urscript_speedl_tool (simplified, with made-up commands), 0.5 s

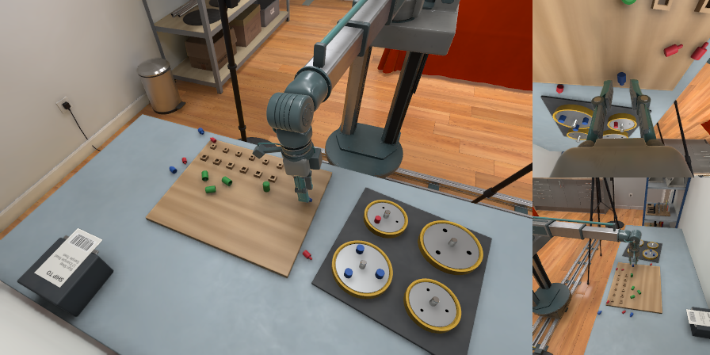R 55 577 459, 15 99 -5, 30 0 95, 28. Base. Camera 633, -5 75 66, 100 7 0

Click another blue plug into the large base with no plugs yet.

speedl(in_tool([0.019, 0.001, 0.028, 0.00, -0.56, 0.01]), a=5)
rq_move(182)
set_base([0.000, 0.000, 0.000])
